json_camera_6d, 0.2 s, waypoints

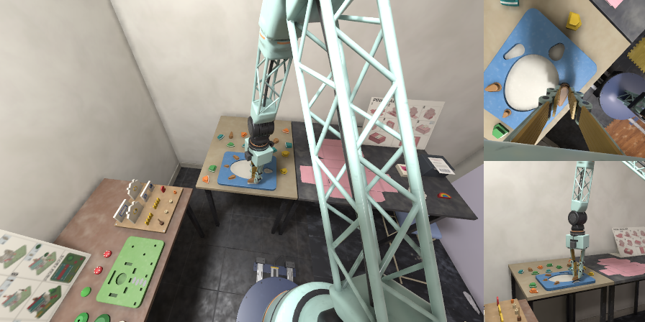R 74 84 927, 0 66 76, 43 68 -59, 23. Base. Camera 1582, 0 -65 -76
{"arm": {"position": [0.074, 0.084, 0.927], "rotation": [0.904, -0.326, 0.278, 0.428, 0.682, -0.593], "gripper": 0.023}, "base": [0.000, 0.000, 0.000]}

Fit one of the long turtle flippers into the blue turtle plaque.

{"arm": {"position": [0.075, 0.087, 0.931], "rotation": [0.911, -0.314, 0.268, 0.413, 0.687, -0.598], "gripper": 0.020}, "base": [0.000, 0.000, 0.000]}
